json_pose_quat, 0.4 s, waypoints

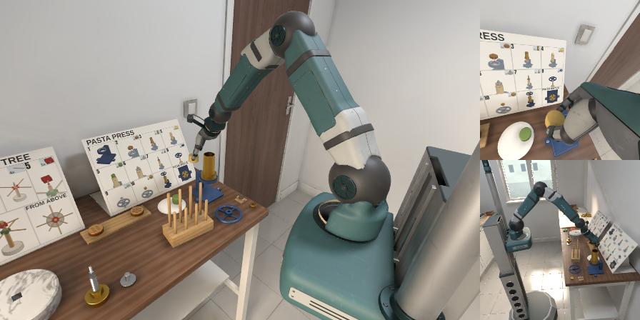R 633 -209 1075, 22 34 -91, 55 -82 -17, 17, tips 16 24 124, 16 68 125, 6 45 63. Base. Camera 78 519 1528, 39 -80 -45, -88 -47 8
{"arm": {"position": [0.633, -0.209, 1.075], "rotation": [0.137, -0.940, -0.270, -0.156], "gripper": 0.017, "thumb": [0.016, 0.024, 0.124], "index": [0.016, 0.068, 0.125], "middle": [0.006, 0.045, 0.063]}, "base": [0.000, 0.000, 0.000]}

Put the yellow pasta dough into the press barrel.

{"arm": {"position": [0.606, -0.273, 1.107], "rotation": [0.128, -0.954, -0.215, -0.164], "gripper": 0.002, "thumb": [0.016, 0.031, 0.123], "index": [0.017, 0.061, 0.123]}}
